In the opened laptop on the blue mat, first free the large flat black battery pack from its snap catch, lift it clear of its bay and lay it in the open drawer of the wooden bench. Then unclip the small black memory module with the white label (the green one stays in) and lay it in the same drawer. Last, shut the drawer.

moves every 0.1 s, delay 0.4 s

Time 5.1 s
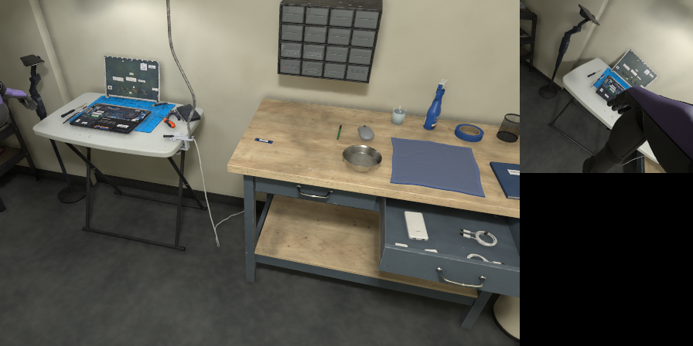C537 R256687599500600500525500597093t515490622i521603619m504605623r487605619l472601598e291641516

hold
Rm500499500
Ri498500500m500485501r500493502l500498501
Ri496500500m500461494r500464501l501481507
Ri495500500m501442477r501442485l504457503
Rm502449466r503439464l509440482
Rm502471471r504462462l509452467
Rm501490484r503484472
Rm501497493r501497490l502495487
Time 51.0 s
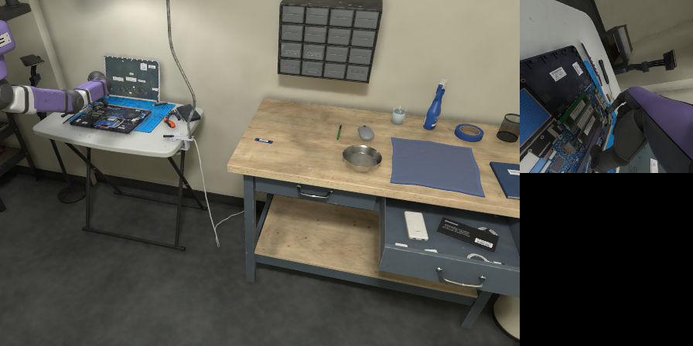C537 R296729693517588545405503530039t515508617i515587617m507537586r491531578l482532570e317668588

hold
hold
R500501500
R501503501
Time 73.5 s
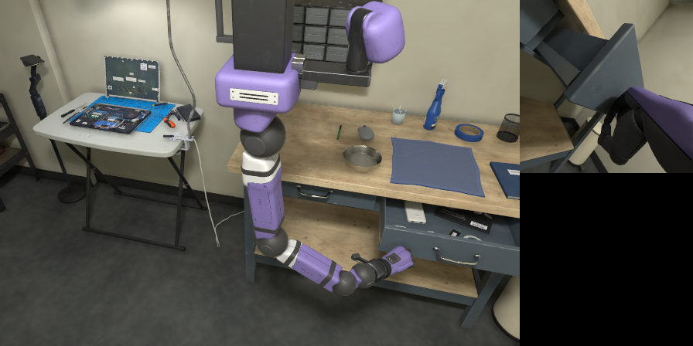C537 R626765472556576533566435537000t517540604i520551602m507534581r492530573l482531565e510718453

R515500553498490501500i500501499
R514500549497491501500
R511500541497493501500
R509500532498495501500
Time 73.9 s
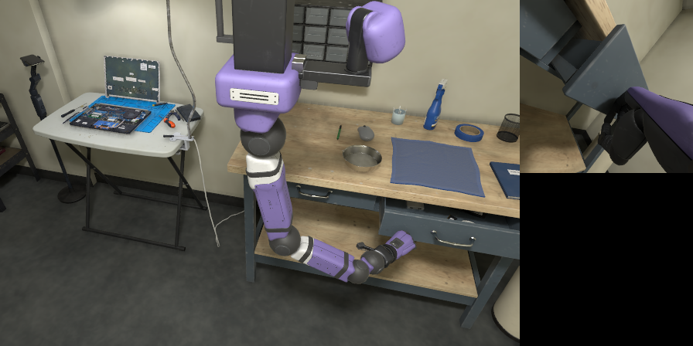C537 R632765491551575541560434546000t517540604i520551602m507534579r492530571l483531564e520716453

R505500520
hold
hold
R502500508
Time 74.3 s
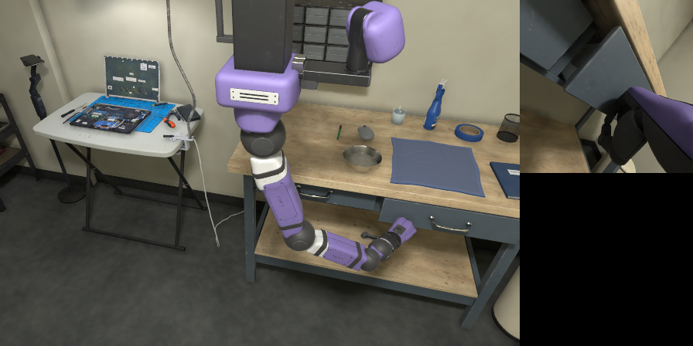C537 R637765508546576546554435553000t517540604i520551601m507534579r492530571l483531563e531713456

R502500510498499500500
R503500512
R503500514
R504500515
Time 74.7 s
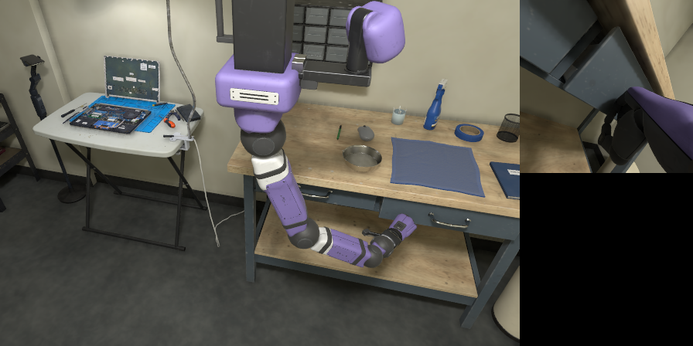C537 R637765511545576547553435554000t517540604i520551601m507534579r492530571l483531563e533713456

R504500515
R503500515
R503500515i500501500
R503500515
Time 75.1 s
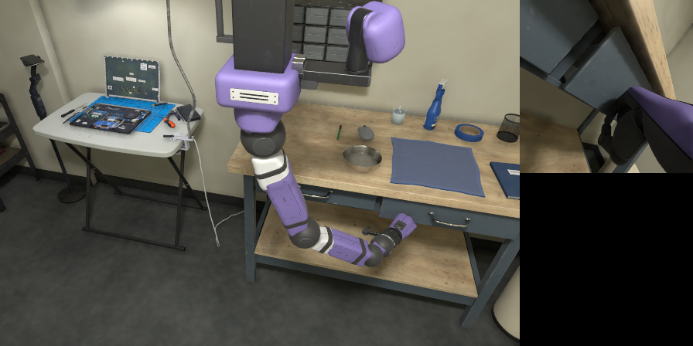C537 R638765513545575548553434554000t517540604i520551601m507534579r492530571l483531563e534712457

R503500515t500501499
R503500515
R503500514
R503500514t501502499
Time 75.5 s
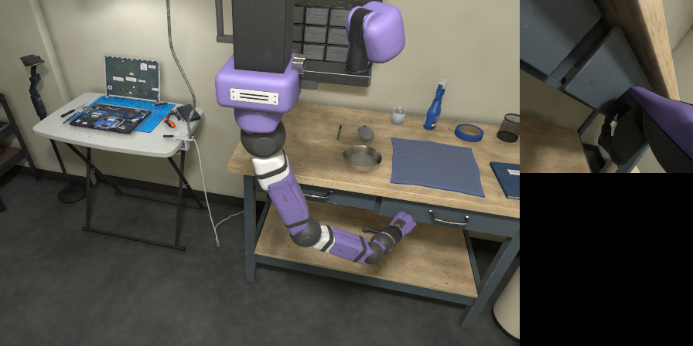C537 R639765515545575548553434554000t517540604i520551601m507534579r492530571l483531563e535712458

R503500513
R503500513
R503500512
R502501511
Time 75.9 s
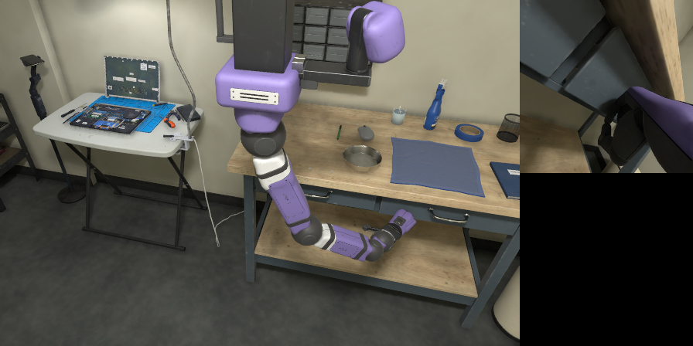C537 R639765518545576548553435554000t517539604i520551601m507534579r492530571l483531563e536711459

R503501513
R501499505500500500500
R501500505499500501500
hold
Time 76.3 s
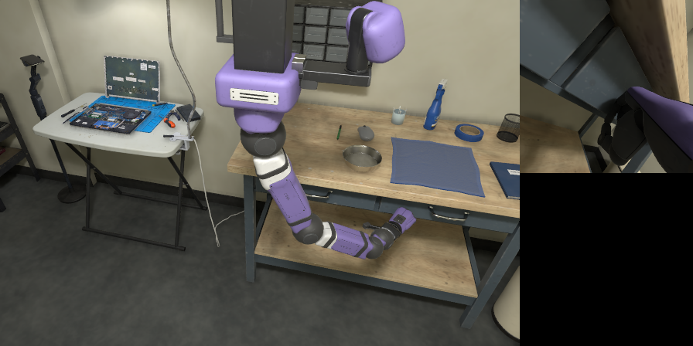C537 R640765520545576547552435554000t517540604i520551601m507534579r492530571l483531563e536711460

hold
hold
hold
R497500490497499501500
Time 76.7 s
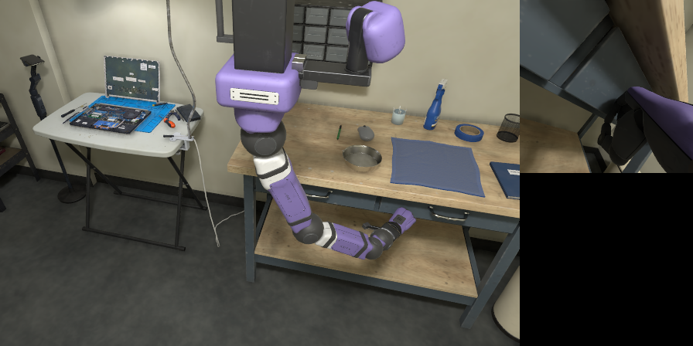C537 R640765520545575548553434553000t517540604i520551601m507534579r492530571l483531563e536711460

R493499474t500496505i499506506m500500501r499500500l501500501
R487497460498503500500t500478515i496525518m500501503r499501503l500500504
R482495455499507500500t499458518i495546517m500502507r499502505l500501506
R477491459500510500500t500460513i497545509m499502507r500502504l500501506
R477488462500513500500t500470503r500501503
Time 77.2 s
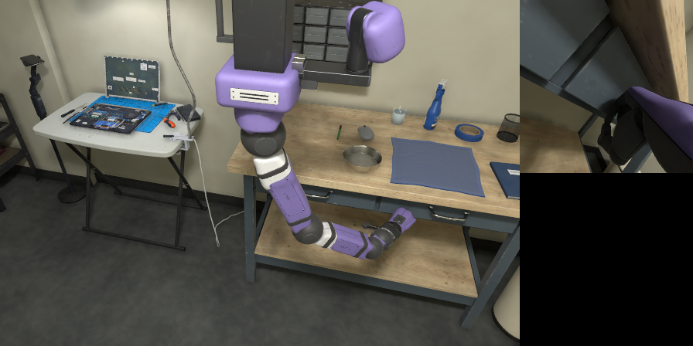C537 R639765520545576548553435554000t517540604i520552601m507534579r492530571l483531563e536711459

R479487466500514500500t498486499m500501502r500500502
R481489472500513500500
R485491478500510499500i501500500
R489493484500507499500i500499500
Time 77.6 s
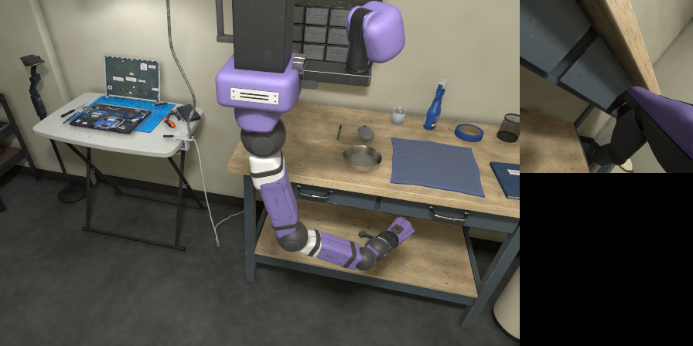C537 R633762502548576543557436551046t517504623i515594621m506535585r491531576l482532568e522716455

R494496491500504500500
R499499497500502500500
R501500500
hold
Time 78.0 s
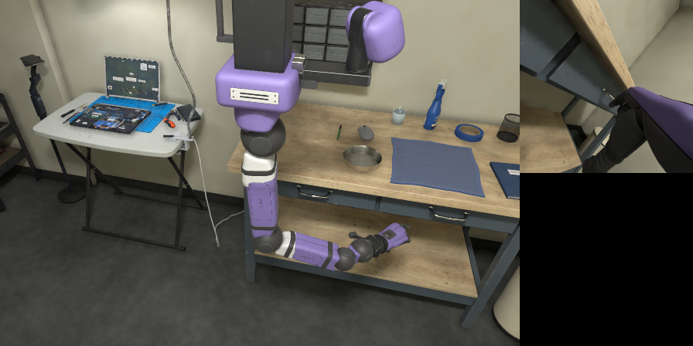C537 R625758490555576533565436540065t515490622i516604618m506536587r491531578l482532570e504718456

hold
hold
hold
hold
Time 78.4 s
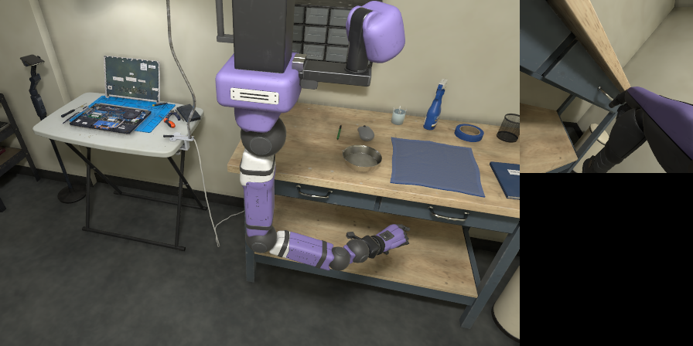C537 R623757487557576531566435537065t515490622i516603618m506536587r491531578l482532570e500718457

hold
hold
hold
hold
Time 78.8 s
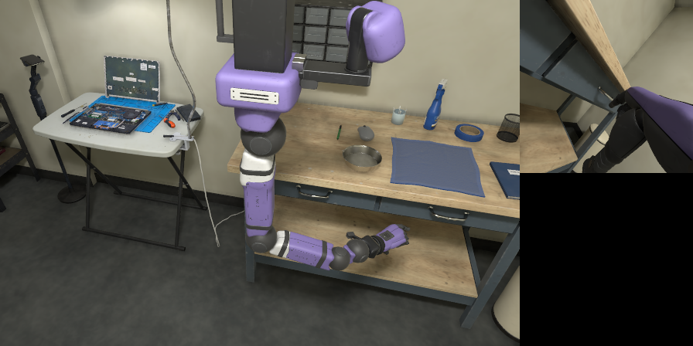C537 R623757487557576531566435538065t515490622i516603618m506536587r491531578l482532570e500718457

hold
hold
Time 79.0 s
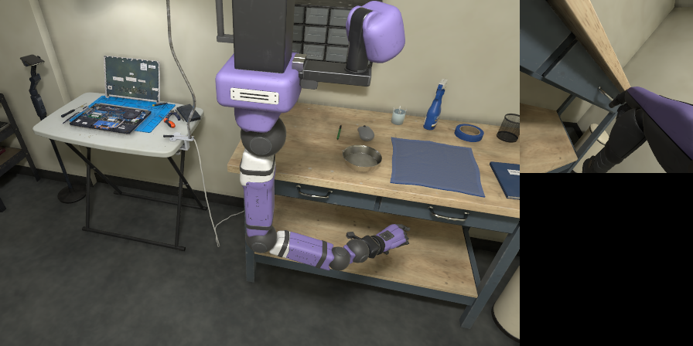C537 R623757487557576531566435538065t515490622i516603618m506536587r491531578l482532570e500718457

hold
hold
hold
hold
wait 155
done
